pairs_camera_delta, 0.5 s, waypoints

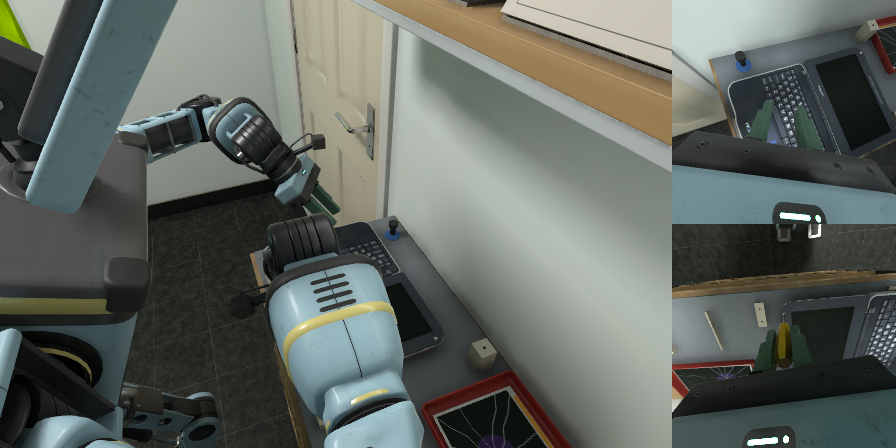R -31 184 599, 3 76 65, -48 -56 67, 19. L -9 -19 824, 65 65 39, -19 64 -75, 31. Base. Camera 663, -3 -76 -65

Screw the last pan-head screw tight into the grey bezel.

R: position x=+1 y=+0 z=+2 rotation rx=+2.1 ry=+49.8 rz=+43.1 grip=-19 | L: position x=+1 y=+0 z=+0 | base forward=+0 left=+0 turn_left=+0.0
